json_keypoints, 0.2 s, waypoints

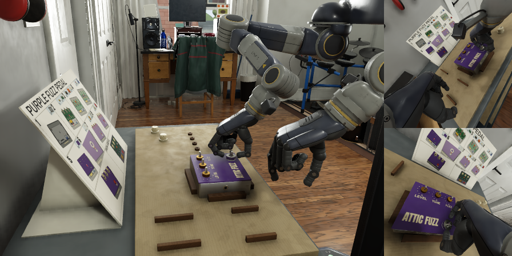R 440 -12 58, -2 1 -100, 92 -38 -3, 18, tips 15 24 106, 17 70 108, 7 44 72, -10 41 62, -22 39 57. L 397 226 131, 2 -1 -100, -91 42 -2, 28, tips 15 -17 124, 15 -76 125, 6 -43 74, -10 -40 66, -21 -39 59. Base. Camera 669 680 405, -17 -93 -34, -99 17 1
{"right": {"points": [442.6, -13.9, 178.5, 422.3, -5.1, 59.0, 457.1, -19.5, 58.0], "thumb": [15.5, 24.0, 106.0], "index": [17.5, 69.9, 107.8], "middle": [6.7, 43.6, 71.6], "ring": [-10.4, 40.6, 61.7], "little": [-21.5, 39.3, 56.5]}, "left": {"points": [395.0, 227.5, 251.2, 375.7, 235.8, 130.7, 418.9, 216.1, 131.8], "thumb": [14.9, -17.2, 124.2], "index": [14.8, -76.2, 125.5], "middle": [6.5, -43.3, 74.4], "ring": [-9.6, -39.8, 65.9], "little": [-21.2, -38.7, 59.2]}, "base": [0.0, 0.0, 0.000]}

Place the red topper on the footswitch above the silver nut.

{"right": {"points": [442.5, -14.3, 186.7, 422.0, -5.3, 67.2, 457.2, -20.1, 66.2], "thumb": [17.1, 24.0, 106.1], "index": [17.6, 70.1, 107.7], "middle": [6.2, 43.6, 73.3], "ring": [-10.4, 40.4, 63.0], "little": [-21.4, 39.6, 57.8]}, "left": {"points": [395.0, 227.5, 251.2, 375.7, 235.9, 130.7, 418.8, 216.2, 131.8], "thumb": [15.0, -17.8, 124.4], "middle": [6.5, -43.3, 74.6], "ring": [-9.7, -39.8, 65.8], "little": [-21.0, -38.7, 59.3]}, "base": [-0.1, 0.0, 0.000]}
